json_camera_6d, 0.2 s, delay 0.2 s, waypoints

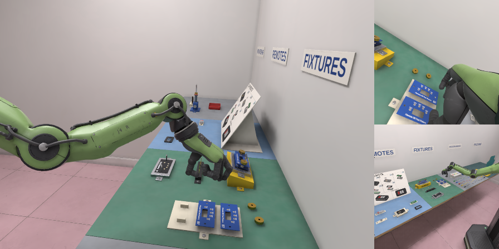R 55 152 673, -5 95 31, 97 12 -22, 30, tips 16 16 107, 16 79 108, 6 44 74, -10 40 66. Base. Camera 475, 4 -95 -31
{"arm": {"position": [0.055, 0.152, 0.673], "rotation": [0.245, -0.289, 0.925, 0.968, 0.118, -0.220], "gripper": 0.030, "thumb": [0.016, 0.016, 0.107], "index": [0.016, 0.079, 0.108], "middle": [0.006, 0.044, 0.074], "ring": [-0.010, 0.040, 0.066]}, "base": [0.000, 0.000, 0.000]}

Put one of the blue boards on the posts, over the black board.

{"arm": {"position": [0.054, 0.187, 0.675], "rotation": [0.248, -0.289, 0.925, 0.968, 0.117, -0.223], "gripper": 0.030, "thumb": [0.017, 0.015, 0.107], "index": [0.016, 0.079, 0.108], "middle": [0.006, 0.044, 0.074], "ring": [-0.010, 0.040, 0.065]}, "base": [0.000, 0.000, 0.000]}
